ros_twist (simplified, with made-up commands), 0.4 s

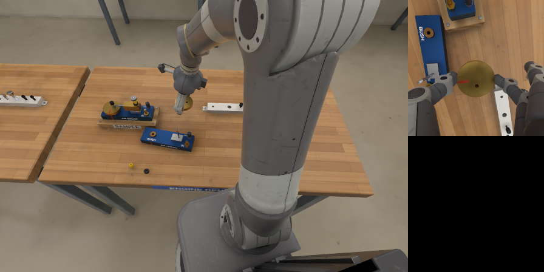R 543 62 127, 14 15 -98, 83 -55 3, 65, tips 0 -45 176, 30 97 176, 0 43 178, -30 100 175. Base. Camera 7 137 720, 51 -15 -85, -28 -96 0

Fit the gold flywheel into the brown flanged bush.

twist: {linear: {x: -0.083, y: 0.183, z: 0.054}, angular: {x: 0.01, y: 0.01, z: -0.13}}
gripper: {position: 0.050}
thumb: {thumb_x: 0.000, thumb_y: 0.000, thumb_z: 0.000}
index: {index_x: 0.000, index_y: 0.000, index_z: 0.000}
middle: {middle_x: 0.000, middle_y: 0.000, middle_z: 0.000}
ring: {ring_x: 0.000, ring_y: 0.000, ring_z: 0.000}
cmd_vel: {linear: {x: 0.000, y: 0.000}, angular: {z: 0.000}}
